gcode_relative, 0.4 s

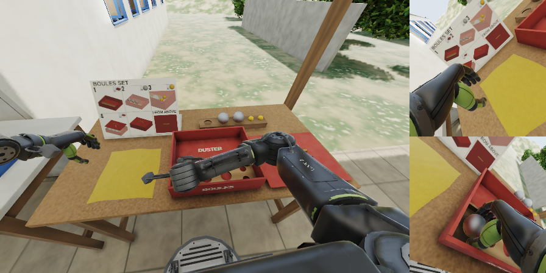R 380 21 49, 1 -1 -100, 100 -6 1, 69, tips 15 6 125, 21 87 126, 4 92 125, -12 87 122, -28 89 109. L 468 357 154, 10 -5 -99, -95 28 -11, 46, tips 15 -17 124, 21 -77 126, 4 -77 125, -12 -78 122, -28 -80 109. Base. Head -9 46. Camera 101 -10 560, 68 -11 -72, -16 -99 0

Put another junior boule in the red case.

T1 G91 G1 X17.8 Y-10.9 Z68.7 A0.0 B0.0 C0.0 S76.9
T1 M100 (thumb) 0.0 -3.6 0.1
T1 M100 (index) 0.0 6.2 0.0
T1 M100 (middle) -0.1 -2.8 1.1
T1 M100 (ring) -0.1 5.0 0.0
T1 M100 (little) -0.1 6.0 -2.2
T2 G91 G1 X0.2 Y0.3 Z-0.2 A0.0 B0.0 C0.0 S45.3
